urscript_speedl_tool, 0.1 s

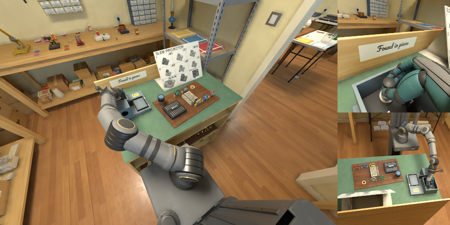R -366 548 590, -51 81 30, 49 -1 87, 18, tips 14 24 104, 21 55 105, 6 55 105. Base. Camera 641, 0 79 62, 100 0 0

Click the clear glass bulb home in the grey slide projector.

speedl(in_tool([0.000, 0.000, 0.000, 0.00, 0.00, 0.00]), a=5)
rq_move(243)
set_thumb([-0.005, -0.128, 0.069])
set_index([0.010, 0.080, 0.030])
set_middle([0.005, 0.062, 0.026])
set_base([0.000, 0.000, 0.00])
